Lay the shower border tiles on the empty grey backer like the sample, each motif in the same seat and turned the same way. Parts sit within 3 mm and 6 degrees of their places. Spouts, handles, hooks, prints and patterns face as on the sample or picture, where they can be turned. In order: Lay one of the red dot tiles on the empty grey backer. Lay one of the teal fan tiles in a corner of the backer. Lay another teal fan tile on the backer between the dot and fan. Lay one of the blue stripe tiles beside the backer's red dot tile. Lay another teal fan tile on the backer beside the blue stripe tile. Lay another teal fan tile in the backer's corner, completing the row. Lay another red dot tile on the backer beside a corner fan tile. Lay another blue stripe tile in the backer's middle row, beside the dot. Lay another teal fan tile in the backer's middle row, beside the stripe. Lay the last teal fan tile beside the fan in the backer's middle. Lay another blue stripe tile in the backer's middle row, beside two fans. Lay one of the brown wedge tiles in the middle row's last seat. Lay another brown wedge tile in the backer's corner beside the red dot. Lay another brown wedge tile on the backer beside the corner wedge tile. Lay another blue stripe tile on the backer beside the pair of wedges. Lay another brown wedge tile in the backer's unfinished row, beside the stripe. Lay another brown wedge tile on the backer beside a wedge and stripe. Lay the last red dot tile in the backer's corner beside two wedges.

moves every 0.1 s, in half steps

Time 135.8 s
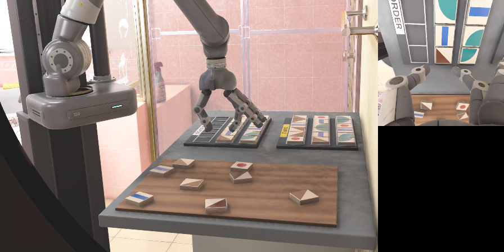C515 R517603615503600500595498470051t500462676i530624657m500536678r470624657e453460612

R448486416498506501500
R446494413498506501500
R446498413500506500500
R446500413501506502500
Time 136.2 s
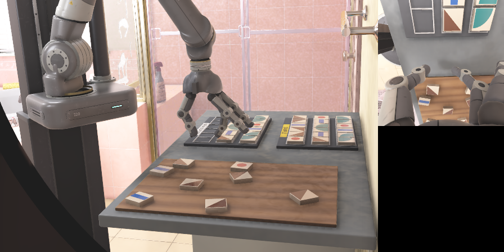C515 R507602598503600500594497466051t500462676i530624657m500536678r470624657e444456607

R447502415499506503500
R447504415498506501500
R449508418498506501500
R453514427498506501500e497502484
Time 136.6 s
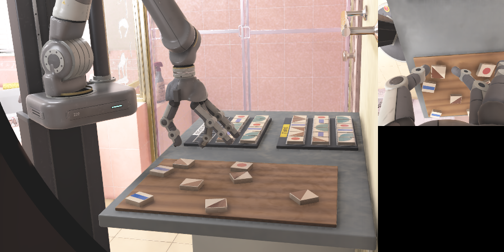C515 R494603578502600499592498461051t500462676i530624657m500536678r470624657e439455601

R466520448
R482522473500502500500
R494518487500502500500
R498508496498502501500
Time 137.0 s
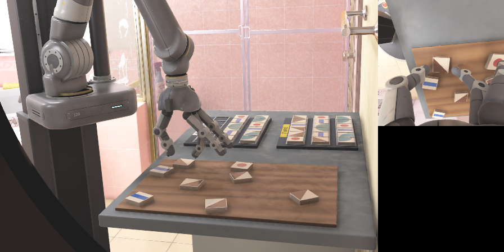C515 R491608572502600500592498460051t500462676i530624657m500536678r470624657e441456598

hold
hold
hold
R502510499
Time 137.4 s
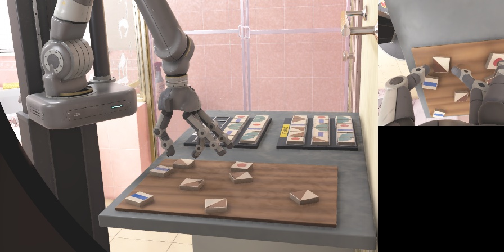C515 R491608572502600499591498459051t500462676i530624657m500536678r470624657e441456598

R500518500
R500520500
R500518500
R500514500
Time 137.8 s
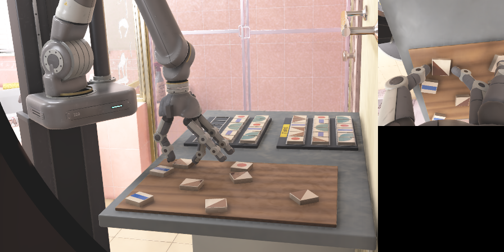C515 R491612572502600499591498460051t500462676i530624657m500536678r470624657e445458597

R500510500
R500506500
R500504500
R500502500
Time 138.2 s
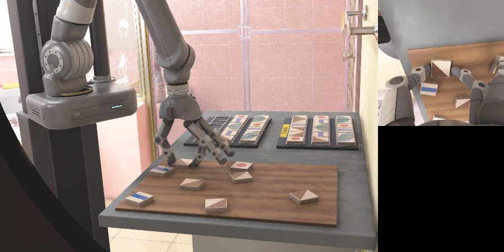C515 R491613572502600499591498460051t500462676i530624657m500536678r470624657e446458596

hold
Rt500499500
hold
Rt500504500m500495500
Rt500505500m500494500
R500502500
Rt500505500m500496500
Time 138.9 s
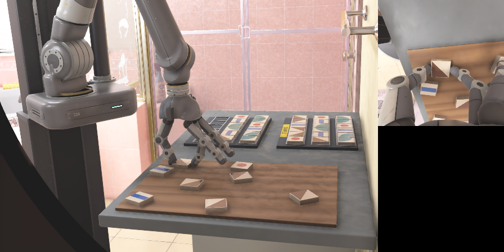C515 R491613572502600499591498460044t500465676i530624657m500532679r470624657e446458596

Rt500502500i500499501m500496499r500499501
Rt500503499i500493505m500493498r500493505
R500500500t500503499i500493506r500493506
R499486498t500505499i500492506m500492498r500492506
R500470504i500492506r500492506
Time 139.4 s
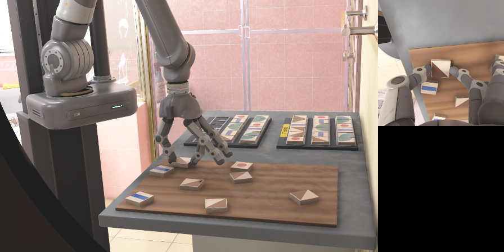C515 R491612572502600499591498460043t500465676i530618663m500531678r470618663e445458596

R506456526i500492506r500492506
R515452553500498500500i500492505r500492505
R523464578500496500500i500493504r500493504
R526478594
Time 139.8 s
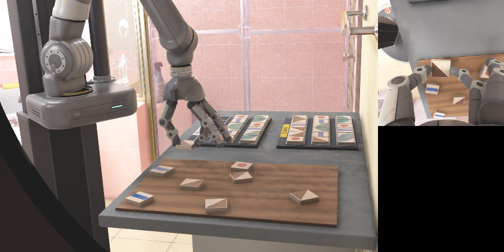C515 R494603582502600499592497461042t500465676i530608669m500531678r470608669e438454603

R527490600501496502500
R528496602
R530500601502496499500
R527500600
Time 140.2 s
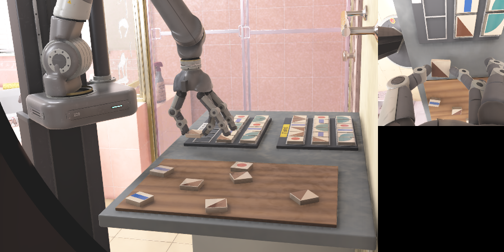C515 R500602607502600499593498463042t500465676i530606670m500531678r470606670e439454610

R528500602502496499500
R528500602
R528500602500496500500
R529498600
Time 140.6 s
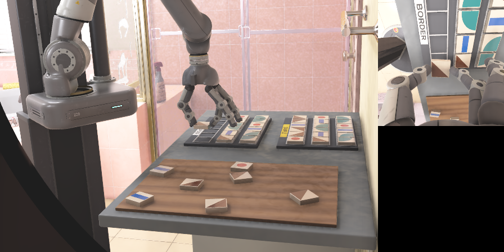C515 R507602630502600498594498466042t500465676i530606670m500531678r470606670e444456616

R528500602502496499500
R528500602
R527500600502496499500
R527500600502496499500
